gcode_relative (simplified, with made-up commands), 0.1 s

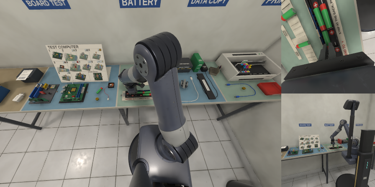R 419 235 847, 19 -21 -96, -98 -9 -17, 6. Base. Head 5 58. Camera 9 161 1480, 53 5 -85, 9 -100 0

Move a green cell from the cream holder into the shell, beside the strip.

G91 G1 X-0.2 Y-0.2 Z-3.3 A0.0 B0.0 C0.0 S8.0
